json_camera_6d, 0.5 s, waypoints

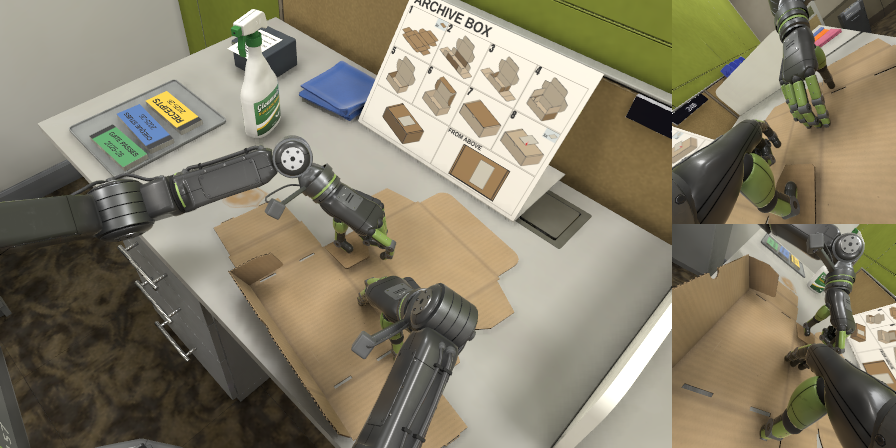R 74 169 864, 0 63 78, -42 -70 57, 96, tips 15 -8 124, 21 106 124, 5 105 126, -13 107 122, -28 104 102. L 56 55 955, 23 72 65, -86 -16 49, 35, tips 15 -12 112, 15 -82 112, 7 -44 74, -10 -40 66, -21 -39 59. Base. Camera 781, 1 -65 -76
{"right": {"position": [0.074, 0.169, 0.864], "rotation": [-0.906, 0.326, -0.271, -0.424, -0.704, 0.570], "gripper": 0.096, "thumb": [0.015, -0.008, 0.124], "index": [0.021, 0.106, 0.124], "middle": [0.005, 0.105, 0.126], "ring": [-0.013, 0.107, 0.122], "little": [-0.028, 0.104, 0.102]}, "left": {"position": [0.056, 0.055, 0.955], "rotation": [-0.460, 0.671, -0.582, -0.857, -0.164, 0.488], "gripper": 0.035, "thumb": [0.015, -0.012, 0.112], "index": [0.015, -0.082, 0.112], "middle": [0.007, -0.044, 0.074], "ring": [-0.010, -0.040, 0.066], "little": [-0.021, -0.039, 0.059]}, "base": [0.000, 0.000, 0.000]}

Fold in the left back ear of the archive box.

{"right": {"position": [0.071, 0.183, 0.874], "rotation": [-0.902, 0.318, -0.293, -0.432, -0.671, 0.602], "gripper": 0.096, "thumb": [0.016, -0.008, 0.124], "index": [0.021, 0.106, 0.124], "middle": [0.006, 0.104, 0.127], "ring": [-0.013, 0.107, 0.122], "little": [-0.028, 0.104, 0.102]}, "left": {"position": [0.057, 0.047, 0.946], "rotation": [-0.457, 0.667, -0.588, -0.864, -0.177, 0.471], "gripper": 0.036, "thumb": [0.014, -0.011, 0.112], "index": [0.015, -0.082, 0.111], "middle": [0.007, -0.044, 0.074], "ring": [-0.010, -0.040, 0.066], "little": [-0.021, -0.039, 0.059]}, "base": [0.000, 0.000, 0.000]}
